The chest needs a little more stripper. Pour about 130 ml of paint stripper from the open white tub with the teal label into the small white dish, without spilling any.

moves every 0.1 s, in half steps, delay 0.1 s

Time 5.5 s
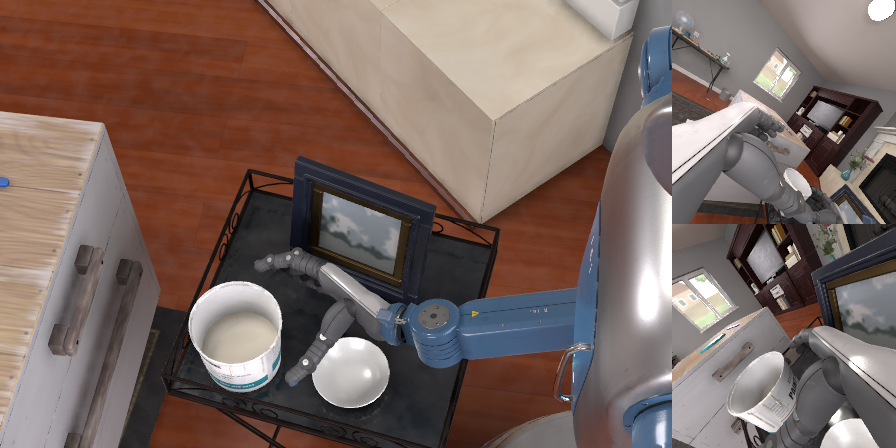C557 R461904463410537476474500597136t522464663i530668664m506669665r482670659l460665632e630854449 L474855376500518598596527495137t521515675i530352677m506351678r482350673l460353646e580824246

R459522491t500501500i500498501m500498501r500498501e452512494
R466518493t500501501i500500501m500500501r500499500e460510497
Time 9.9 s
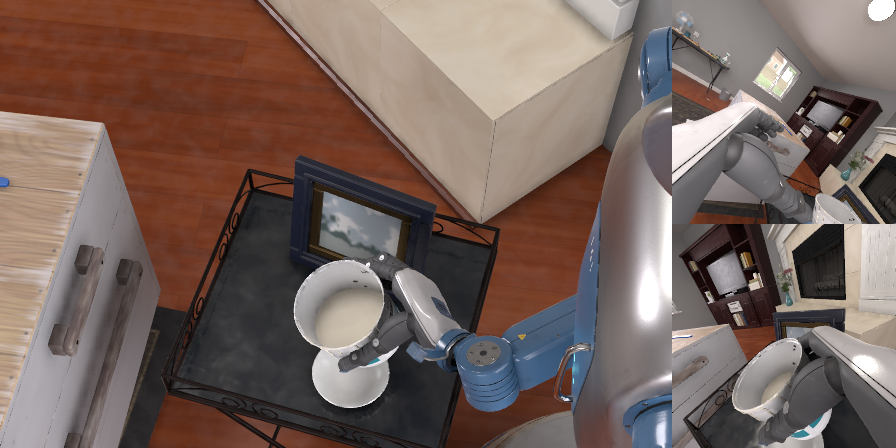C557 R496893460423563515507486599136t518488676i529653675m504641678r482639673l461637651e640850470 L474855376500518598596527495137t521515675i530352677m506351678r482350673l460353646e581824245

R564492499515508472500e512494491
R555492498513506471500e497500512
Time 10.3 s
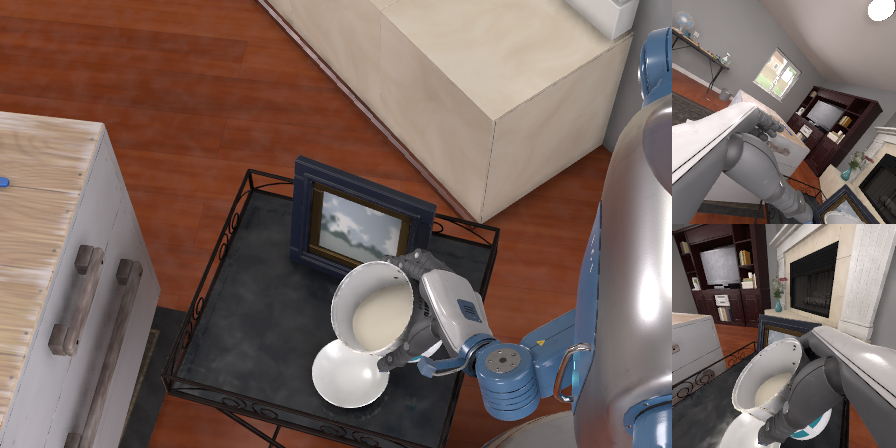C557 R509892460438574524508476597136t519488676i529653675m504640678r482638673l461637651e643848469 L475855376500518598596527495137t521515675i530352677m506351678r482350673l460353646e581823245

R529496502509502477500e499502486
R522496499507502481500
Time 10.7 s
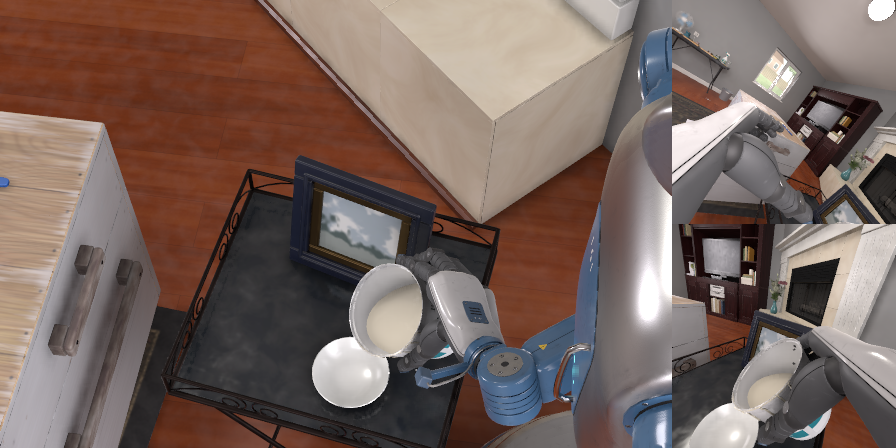C557 R516893460453583531504467594136t519488676i529652675m504640678r482638673l461637651e643849467 L474855376500518598596527495137t521515675i530352677m506351678r482350673l460353646e581824245

Rt501533505i500479506
R503496502t502534505m501488500r500497500
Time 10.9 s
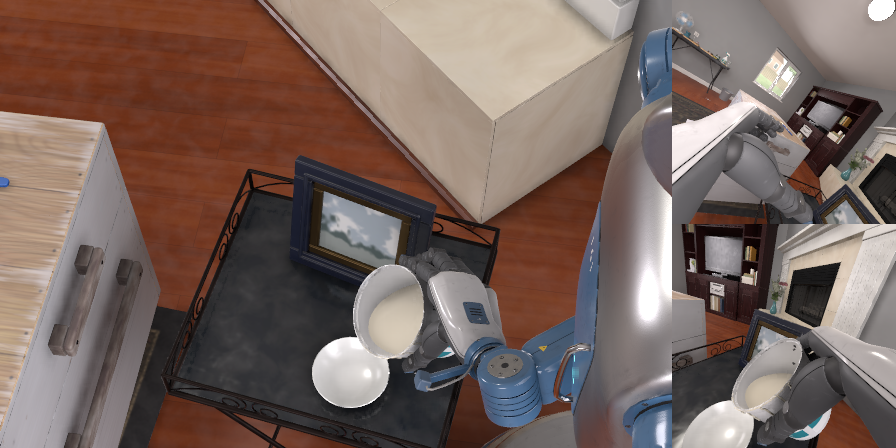C557 R518893460455584532503466594136t519488676i529652675m505640678r482638673l461637651e643849466 L474855376500518598596527495137t521515675i530352677m506351678r482350673l460353646e581824245

R503496502501500498500
hold
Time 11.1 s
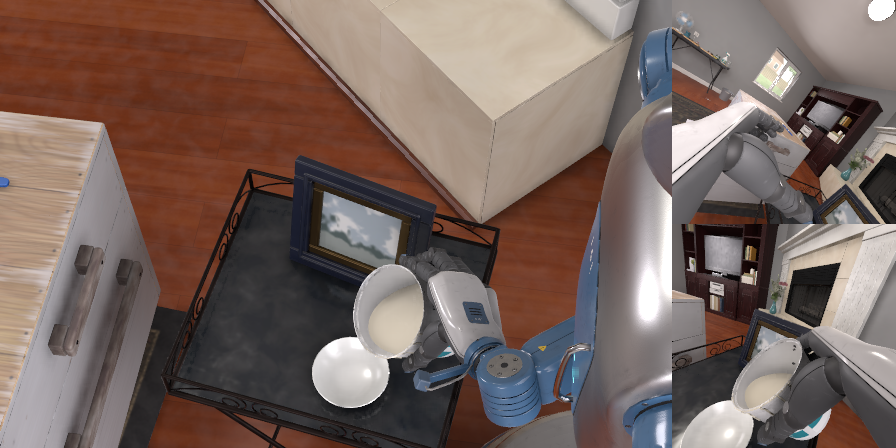C557 R518893460456584532503466594136t519488676i530652675m505640678r482638673l461637651e643849466 L474855376500518598596527495137t521515675i530352677m506351678r482350673l460353646e581824245

hold
R501498498501500498500
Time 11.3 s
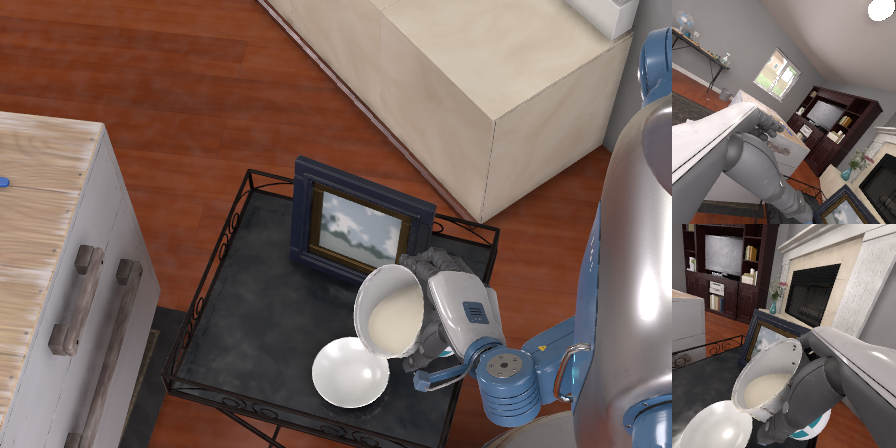C557 R518893460456584532503465594136t519488676i530652675m505640678r482638673l461637651e643849466 L474855376500518598596527495137t521515675i530352677m506351678r482350673l460353646e581824245

R501498498502500497500
R499498497503500495500
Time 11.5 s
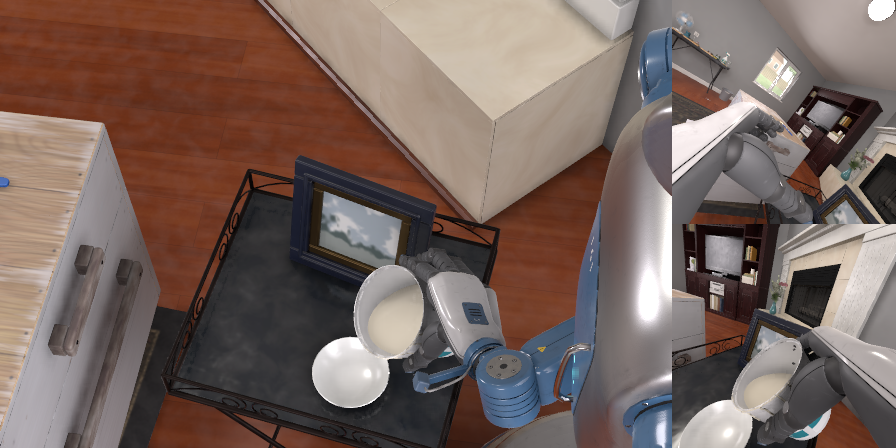C557 R518894460457584533503465594136t520488676i530652675m505640678r482638673l461637651e643849466 L474855376500518598596527495137t521515675i530352677m506351678r482350673l460353646e581824245

R498498496504498490500
R498502496506498487500
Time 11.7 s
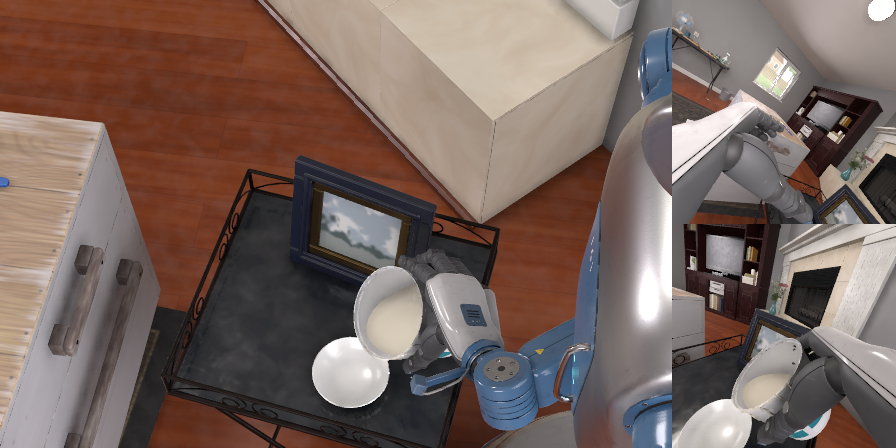C557 R517894460459585534502464593136t520488676i530652675m505640678r482638673l461637651e642850465 L474855376500518598596527495137t521515675i530352677m506351678r482350673l460353646e581824245

R499502494506498487500
R497496493507498485500
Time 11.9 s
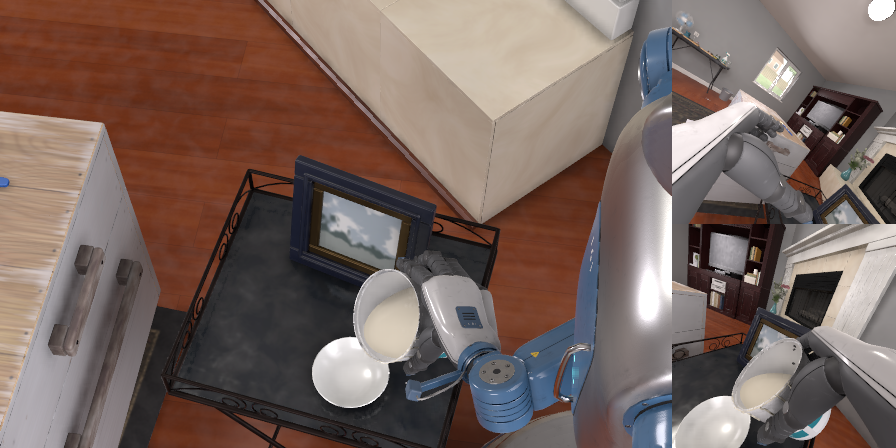C557 R517894460462586535500462593136t520488676i530652675m505640678r482638673l461637651e641850464 L474855376500518598596527495137t521515675i530352677m506351678r482350673l460353646e581824245

R497490493507498485500
R499488494507500485500
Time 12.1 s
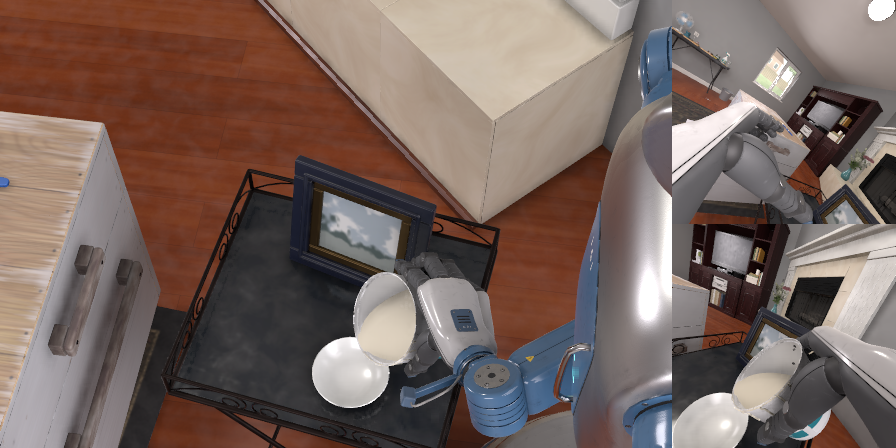C557 R517894459467587537496459591136t520488676i530652675m505640678r482638673l461637651e639851463 L474855376500518598596527495137t521515675i530352677m506351678r482350673l460353646e581824245

R498490496506500487500
R498490496505498489500
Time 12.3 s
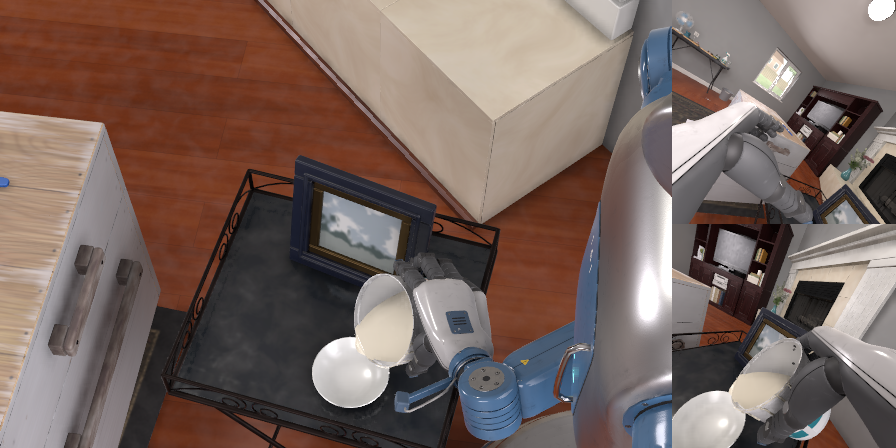C557 R517894459471587539494458590136t520488676i530652675m505640678r482638673l461637651e637852461 L474855376500518598596527495137t521515675i530352677m506351678r482350673l460353646e581824245

R498490499505500489500e482506498
R498490499502500492500
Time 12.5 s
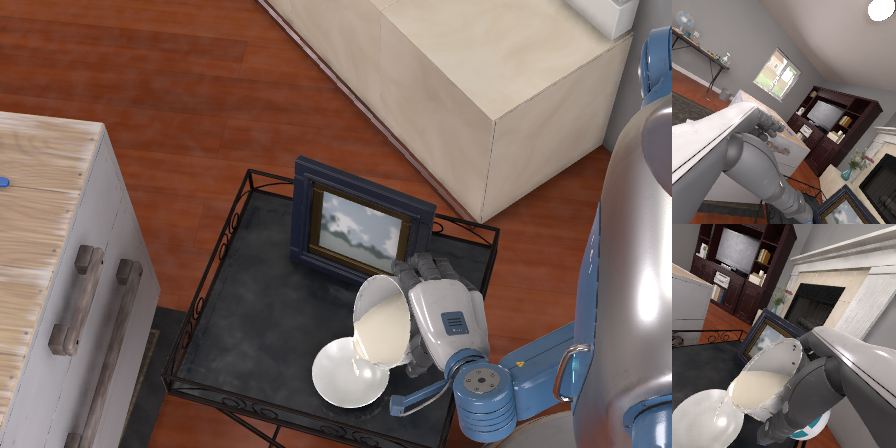C557 R517893458475588541491456589136t520488676i530652675m505640678r482638673l461637651e635853460 L474855376500518598596527495137t521515675i530352677m506351678r482350673l460353646e581824245

R498492499500500496500
hold
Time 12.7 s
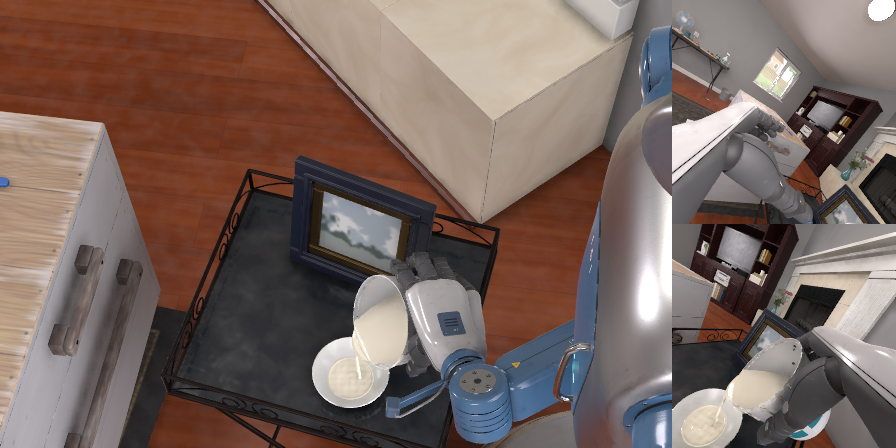C557 R516893458477588541490456589136t520488676i530652675m505640678r482638673l461637651e634853460 L474855376500518598596527495137t521515675i530352677m506351678r482350673l460353646e581823246

hold
hold
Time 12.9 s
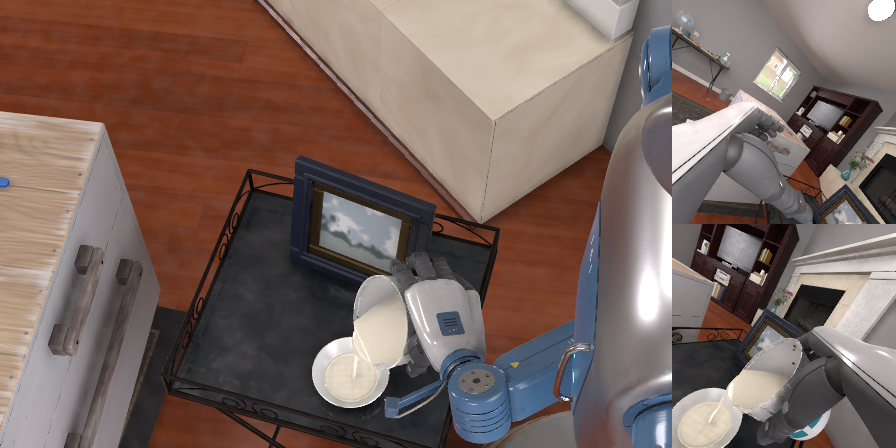C557 R516893458478588541490456589136t520488676i530652675m505640678r482638673l461637651e633853459 L474855376500518598596527495137t521515675i530352677m506351678r482350673l460353646e581824246

hold
hold
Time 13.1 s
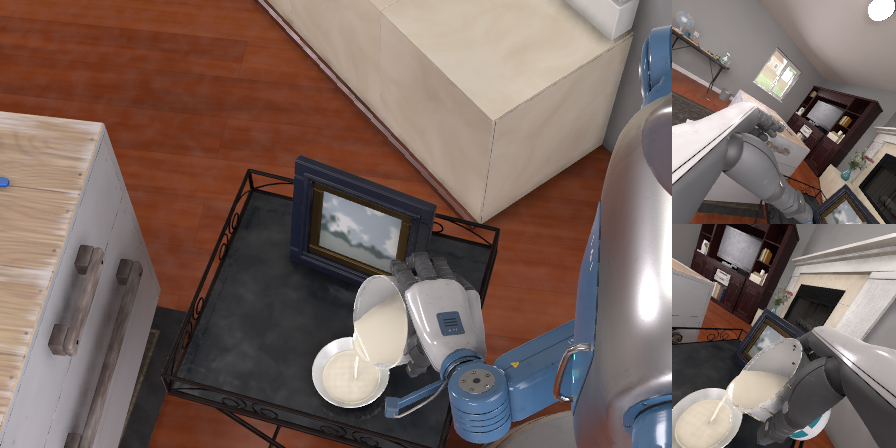C557 R516893458478588541490456589136t520488676i530652675m505640678r482638673l461637651e633853459 L474855376500518598596527495137t521515675i530352677m506351678r482350673l460353646e581824246

hold
hold
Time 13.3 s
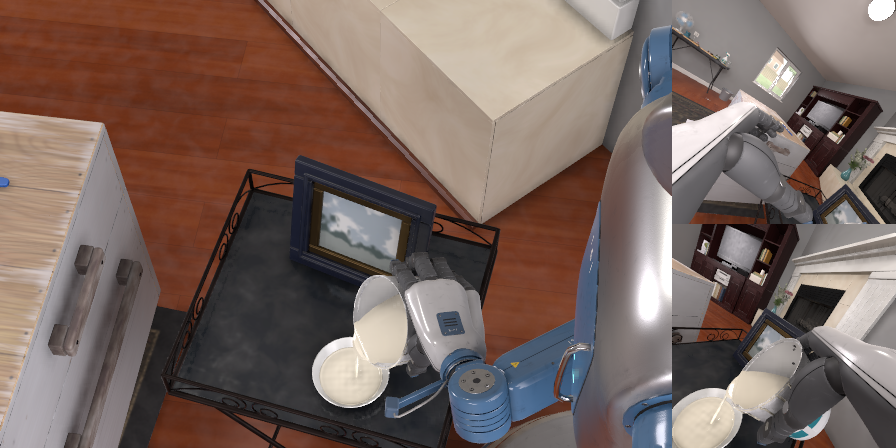C557 R516893458478588541490456589136t520488676i530652675m505640678r482638673l461637651e633853459 L474855376500518598596527495137t521515675i530352677m506351678r482350673l460353646e581824246

hold
hold
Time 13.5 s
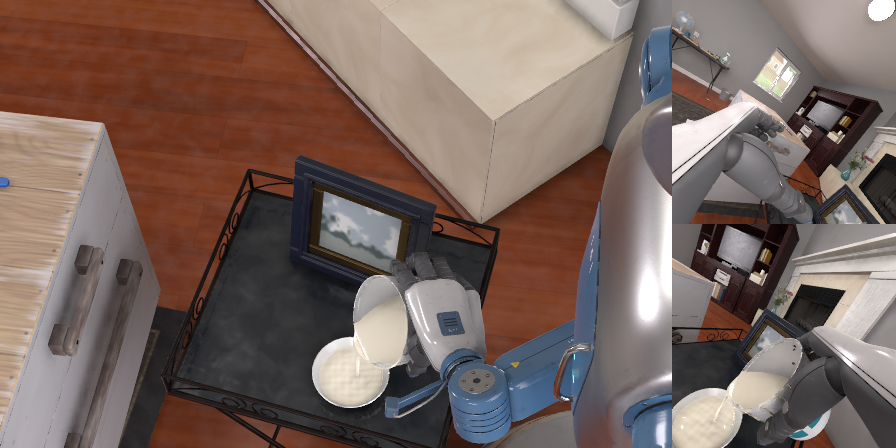C557 R516893458477588541490456589136t520488676i530652675m505640678r482638673l461637651e633853459 L474855376500518598596527495137t521515675i530352677m506351678r482350673l460353646e581824246

hold
hold
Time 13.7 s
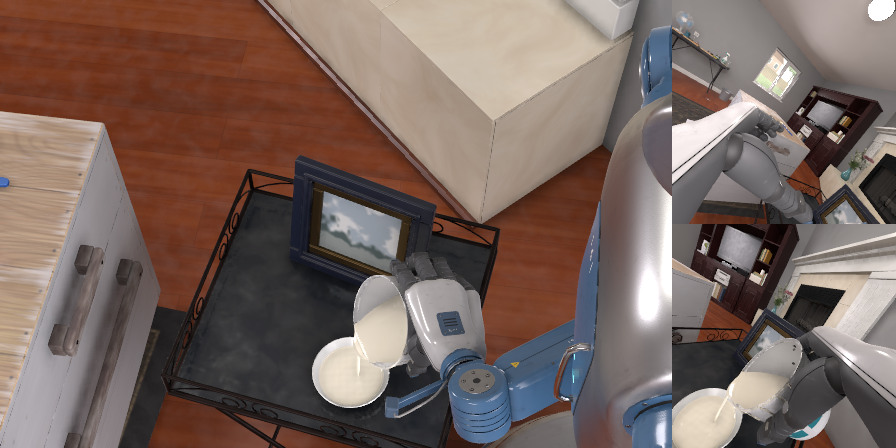C557 R516893458477588541490456589136t520488676i530652675m505640678r482638673l461637651e633853459 L474855376500518598596527495137t521515675i530352677m506351678r482350673l460353646e581824246

hold
hold
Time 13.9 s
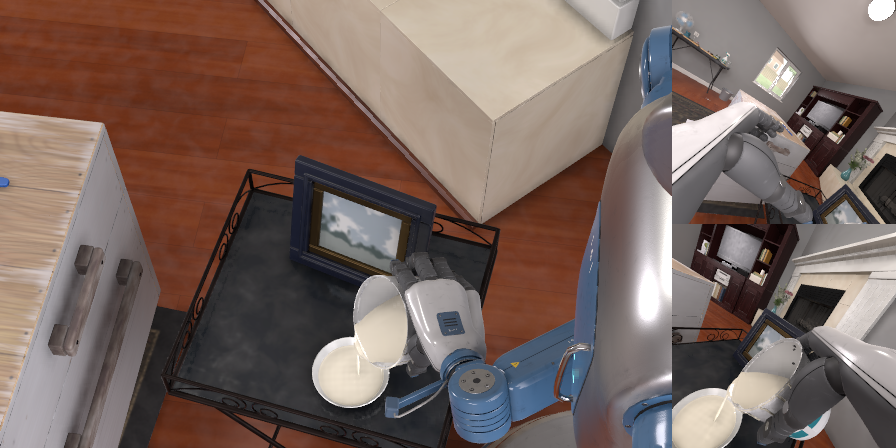C557 R516893458477588541490456589136t520488676i530652675m505640678r482638673l461637651e633853459 L474855376500518598596527495137t521515675i530352677m506351678r482350673l460353646e581824246

hold
R502494501501500498500
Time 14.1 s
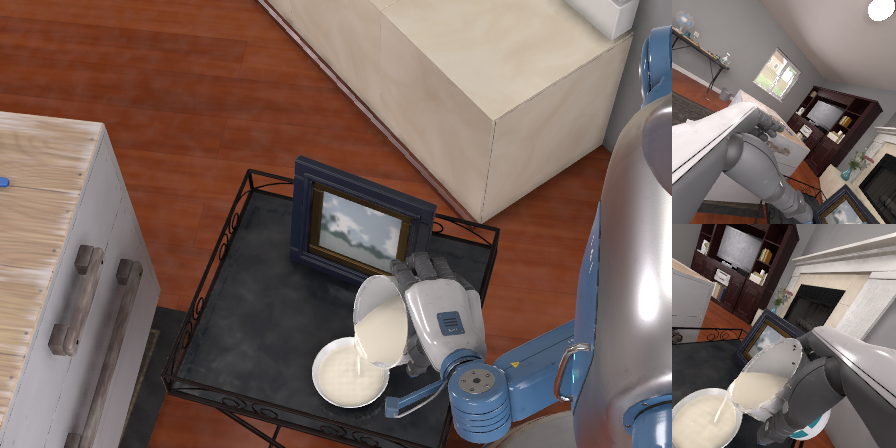C557 R516893458478588541490456589136t520488676i530652675m505640678r482638673l461637651e633853459 L474855376500518598596527495137t521515675i530352677m506351678r482350673l460353646e581824246

R500494500
R500494500502500497500
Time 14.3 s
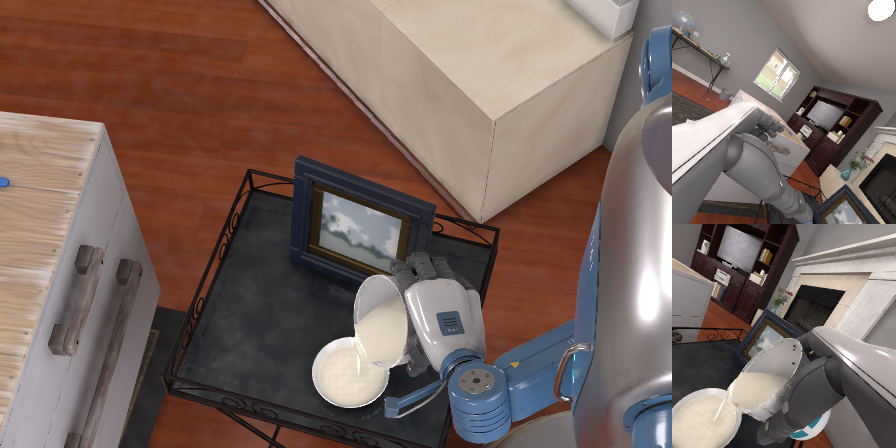C557 R516892458478588542490455589136t520488676i530652675m505640678r482638673l461637651e633853459 L474855376500518598596527495137t521515675i530352677m506351678r482350673l460353646e581824245

R500494500
R500494500502500497500
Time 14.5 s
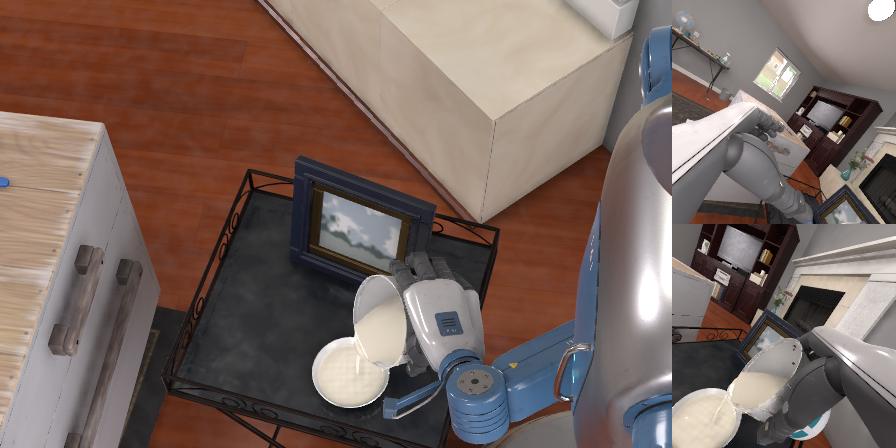C557 R516892458479588542490455589136t520488676i530652675m505640678r482638673l461637651e633853459 L474855376500518598596527495137t521515675i530352677m506351678r482350673l460353646e581824246

R501494498
hold
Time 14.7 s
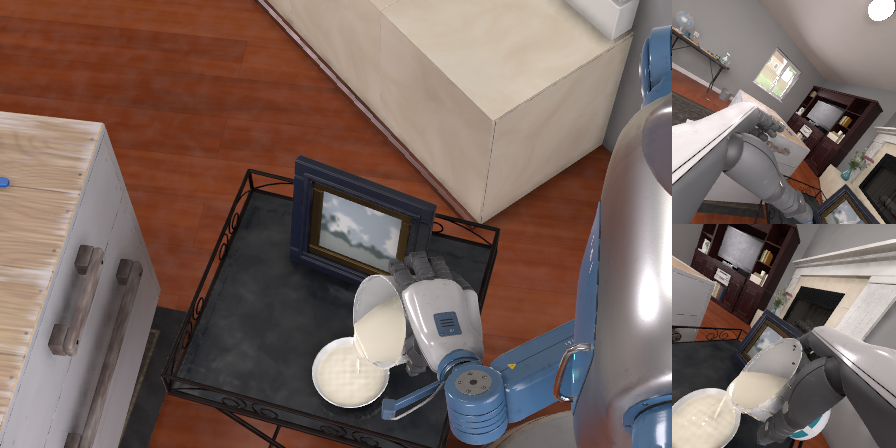C557 R516892458480588543489454588136t520488676i530652675m505640678r482638673l461637651e632854459 L474855376500518598596527495137t521515675i530352677m506351678r482350673l460353646e581824246

hold
hold
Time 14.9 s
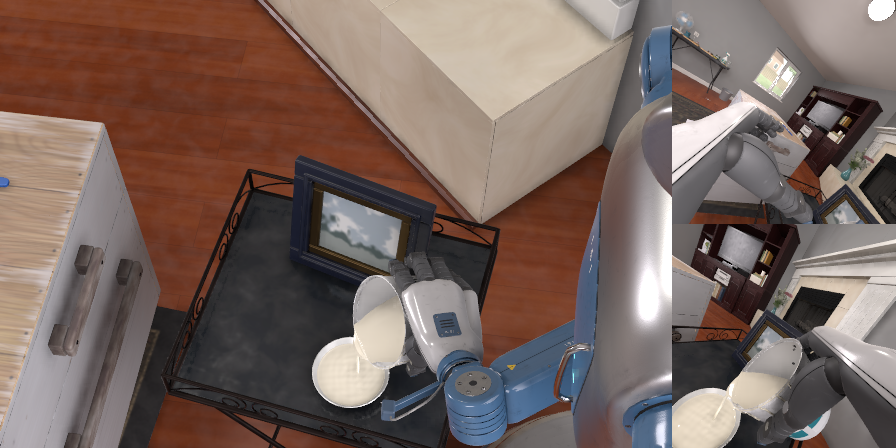C557 R516892458480588543489454588136t520488676i530652675m505640678r482638673l461637651e632854459 L474855376500518598596527495137t521515675i530352677m506351678r482350673l460353646e581824246

hold
R502496501
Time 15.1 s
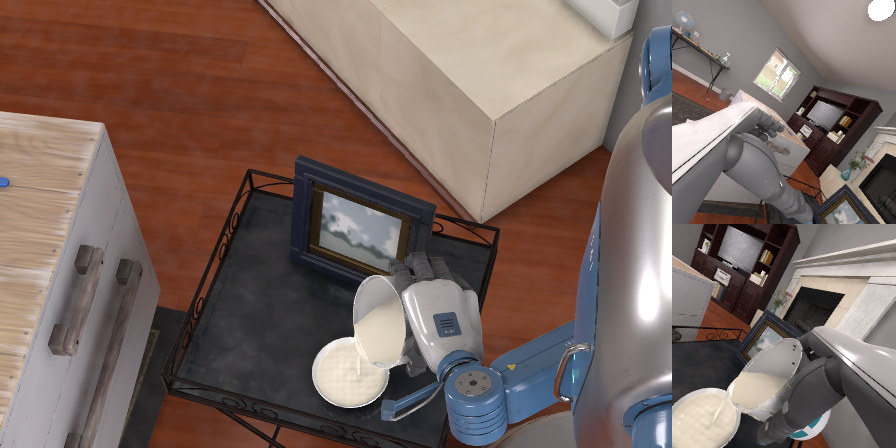C557 R516892458480588543489454588136t520488676i530652675m505640678r482638673l461637651e632854459 L474855376500518598596527495137t521515675i530352677m506351678r482350673l460353646e581824246

hold
hold
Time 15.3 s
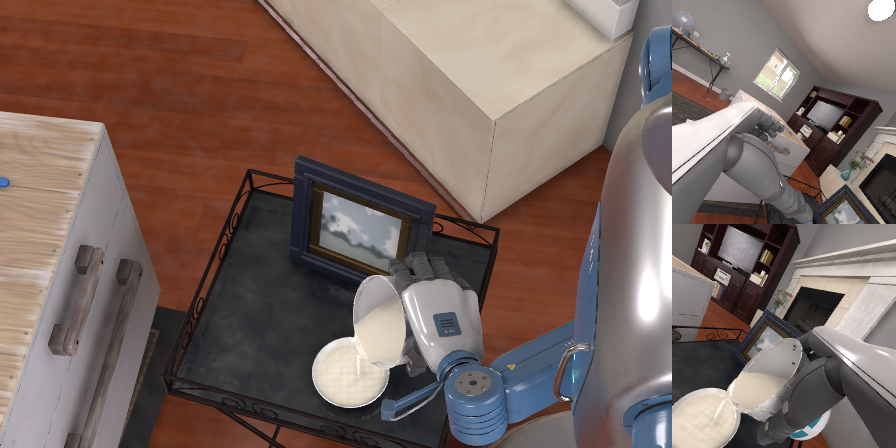C557 R516892458480588543489454588136t520488676i530652675m505640678r482638673l461637651e632854459 L474855376500518598596527495137t521515675i530352677m506351678r482350673l460353646e581824246

hold
hold
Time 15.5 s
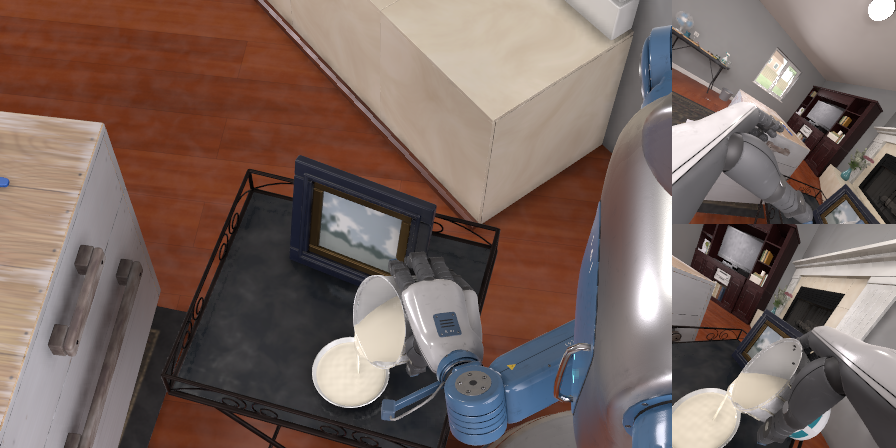C557 R516892458480588543489454588136t520488676i530652675m505640678r482638673l461637651e632854459 L474855376500518598596527495137t521515675i530352677m506351678r482350673l460353646e581824246

R503498502499500502500
R506500501497500505500
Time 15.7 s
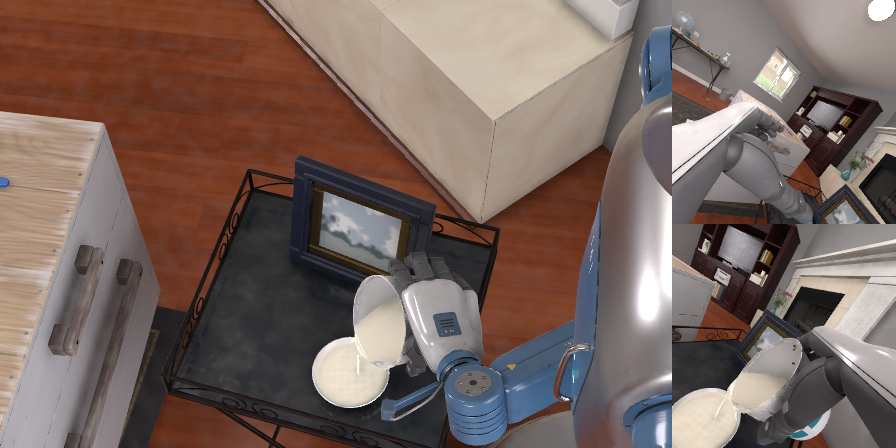C557 R516892458480588543489454588136t520488676i530652675m505640678r482638673l461637651e632854459 L474855376500518598596527495137t521515675i530352677m506351678r482350673l460353646e581824246

R508504502495500511500
R511506505494500517500
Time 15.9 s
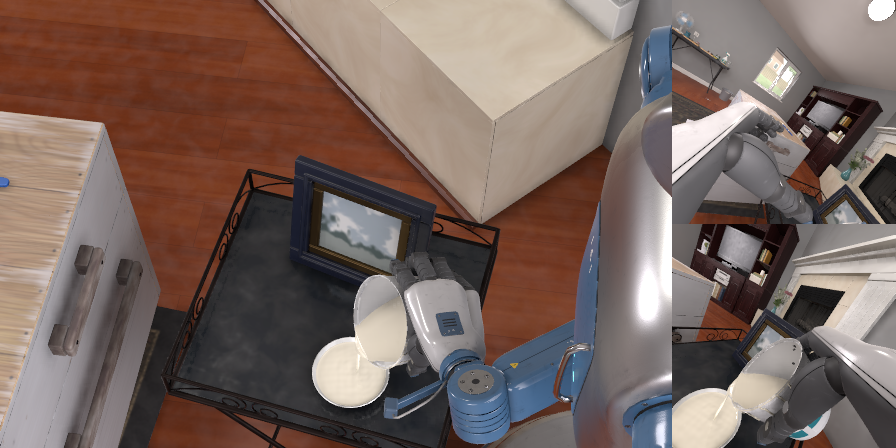C557 R516893458477588542491456589136t520488676i530652675m505640678r482638673l461637651e633853459 L474855376500518598596527495137t521515675i530352677m506351678r482350673l460353646e581824246

R515506507490500524500
R517504506488498528500
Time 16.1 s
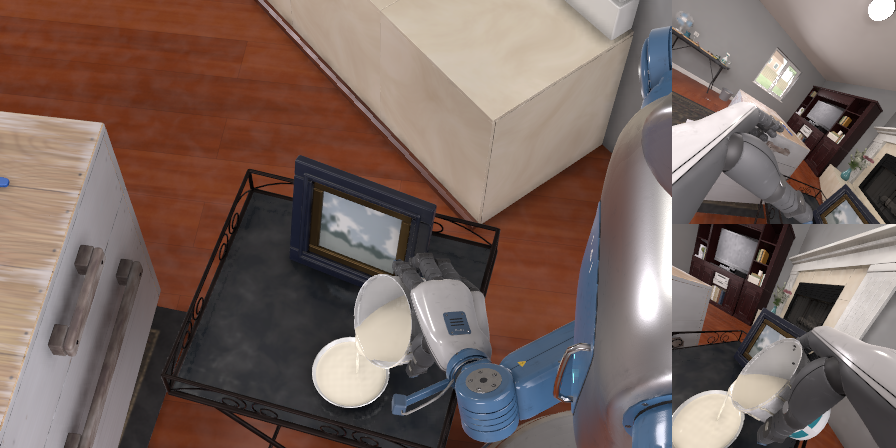C557 R517894458471587539494457590136t520488676i530652675m505640678r482638673l461637651e636852461 L474855376500518598596527495137t521515675i530352677m506351678r482350673l460353646e581824246

R515496507488498530500
R510488506488500530500
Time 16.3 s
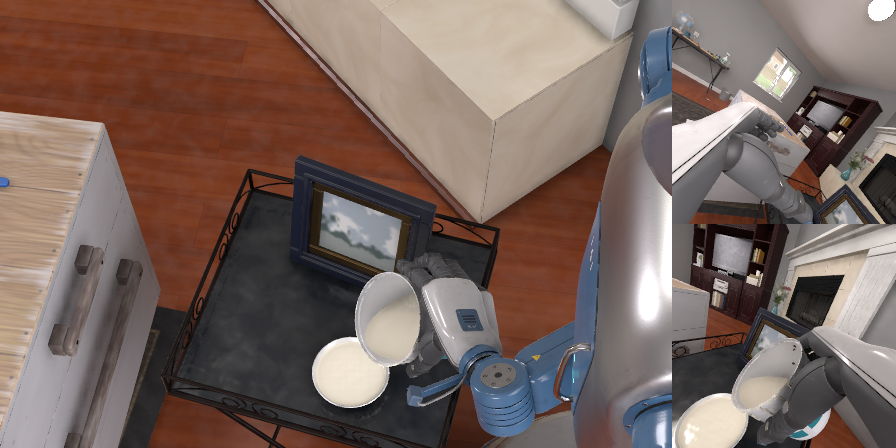C557 R518894459461585535498462592136t520488676i530652675m505640678r482638673l461637651e641850464 L475855376500518598596527495137t521515675i530352677m506351678r482350673l460353646e581824246

R497486505488500530500
R488488504488500530500e508494526
